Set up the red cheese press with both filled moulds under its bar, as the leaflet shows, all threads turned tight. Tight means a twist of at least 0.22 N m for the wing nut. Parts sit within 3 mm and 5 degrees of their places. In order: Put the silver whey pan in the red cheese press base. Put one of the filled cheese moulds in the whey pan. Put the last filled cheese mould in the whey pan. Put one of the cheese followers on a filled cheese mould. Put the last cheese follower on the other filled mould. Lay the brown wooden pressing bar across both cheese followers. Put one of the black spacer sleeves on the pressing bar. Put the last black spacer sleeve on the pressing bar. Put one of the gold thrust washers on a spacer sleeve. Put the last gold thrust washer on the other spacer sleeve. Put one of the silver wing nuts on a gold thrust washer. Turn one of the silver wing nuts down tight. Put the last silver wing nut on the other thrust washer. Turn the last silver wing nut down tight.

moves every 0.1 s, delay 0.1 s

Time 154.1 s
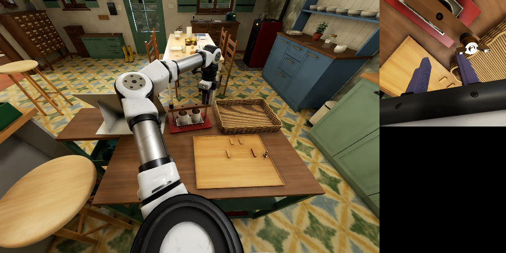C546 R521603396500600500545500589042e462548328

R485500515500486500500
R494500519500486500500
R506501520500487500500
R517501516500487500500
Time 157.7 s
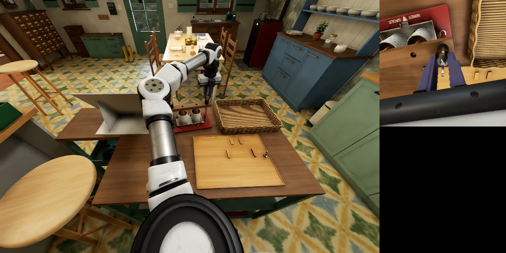C546 R526604407500600500599500512018e473554334

R499500498499544500500
R499500499499529500500
R500500500500517499500
R500500501500510499500
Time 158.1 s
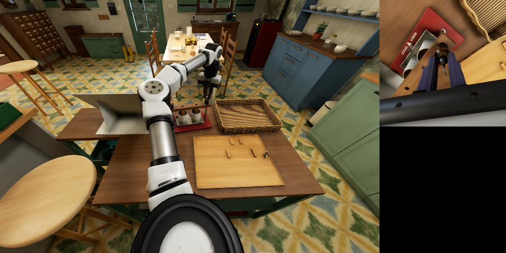C546 R526604407500600499588500452018e473556334

R500500500500507500500
R500500500500507500500
R500500500500507500500
R500500500500507500500
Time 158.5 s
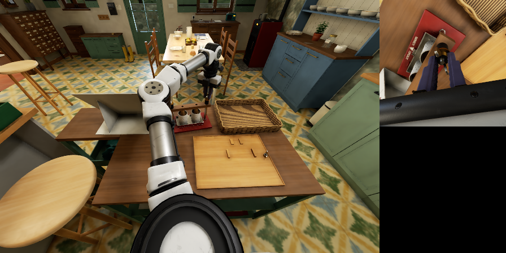C546 R526604407500600499581499442018e472556334

R500500500500512500500
R500500500500516500500
R500500500500515500500
R500500500500510500500
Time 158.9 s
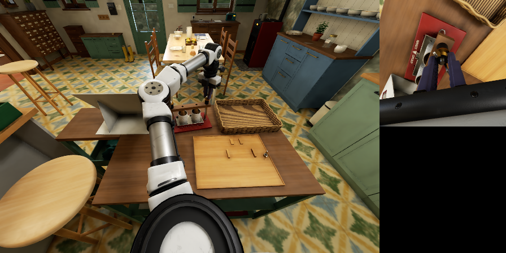C546 R526604407500600499572499430018e472556335

R500500500500508500500
R500500500500507500500
R500500500500507500500
R500500500500507500500
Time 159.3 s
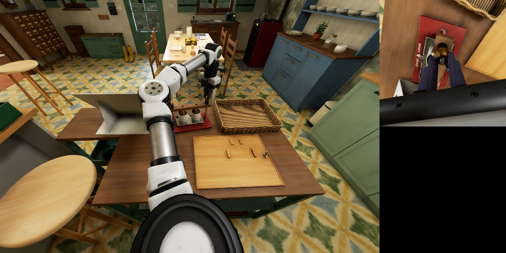C546 R526604407500600499562500422018e473556335

R500500500500507500500
R500500500500507500500
R500500500500507499500
R500500500500507499500
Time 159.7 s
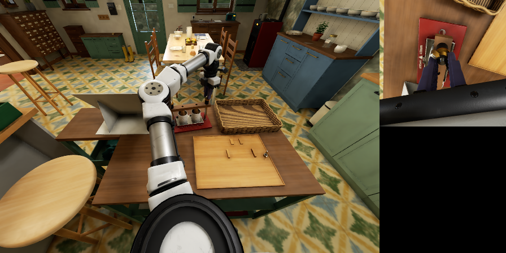C546 R526604407500600500555500417018e473557335

R500500500500507500500
R500500499500508500500
R500500499499508500500
R500500499499507500500
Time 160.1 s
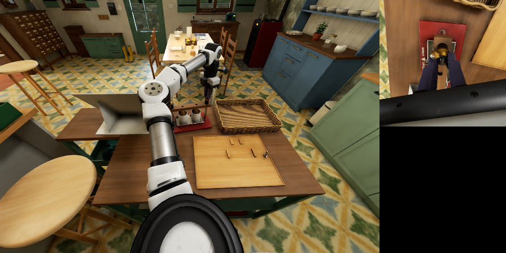C546 R526604407500600500547500412018e472557335

R500500499499507500500
R500500500500498500500
hold
hold
